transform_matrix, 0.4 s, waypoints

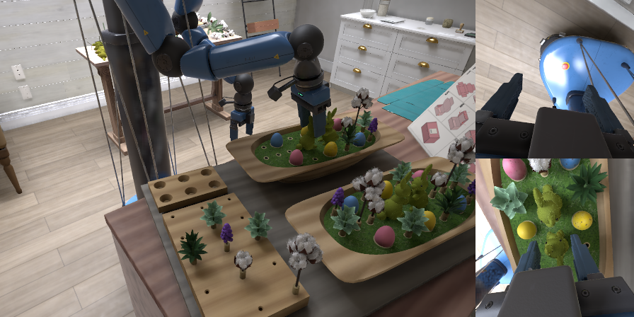R 560 11 942, 12 23 -97, 89 -46 0, 48. L 198 220 682, 0 0 -100, 0 -100 0, 94. Base. Camera 826 -700 1339, -47 68 -57, 81 59 2
right matrix: 0.448 0.886 0.121 0.560 0.855 -0.464 0.231 0.011 0.261 0.000 -0.965 0.942; gripper: 0.048
left matrix: 1.000 0.000 -0.001 0.198 0.000 -1.000 0.000 0.220 -0.001 0.000 -1.000 0.682; gripper: 0.094
base: 0.000 0.000 0.000

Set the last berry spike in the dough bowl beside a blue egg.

right matrix: 0.450 0.882 0.140 0.551 0.847 -0.471 0.247 -0.018 0.284 0.008 -0.959 0.973; gripper: 0.045
